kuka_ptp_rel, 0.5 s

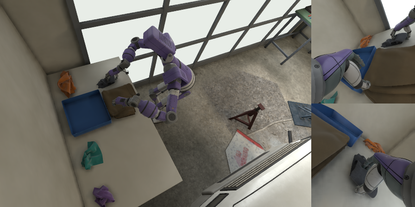R joints 85 42 -72 113 22 -67 63, 562 -90 23, 19 3 -98, 96 18 19, 64, tips 15 8 124, 21 87 126, 4 87 125, -13 86 122. L joints 75 72 -35 115 78 -58 6, 526 265 164, 15 -8 -99, -85 50 -17, 51, tips 15 -14 124, 21 -80 126, 4 -80 126, -12 -81 122. Torso joints 368. Base. Camera 562 938 1469, -22 -43 -87, -97 21 15

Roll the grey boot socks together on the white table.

R: PTP_REL {A1 -0.41, A2 -0.47, A3 0.05, A4 -1.18, A5 -1.33, A6 1.40, A7 -0.05}
R: GRIP(48.5)
R: SET_thumb({thumb_x 0.2, thumb_y 8.1, thumb_z 0.0})
R: SET_index({index_x -0.2, index_y -8.9, index_z -0.1})
R: SET_middle({middle_x -0.1, middle_y -8.5, middle_z -0.2})
R: SET_ring({ring_x 0.0, ring_y -9.7, ring_z 0.0})
L: PTP_REL {A1 0.01, A2 -0.03, A3 -0.01, A4 -0.05, A5 0.01, A6 0.00, A7 -0.04}
L: GRIP(51.7)
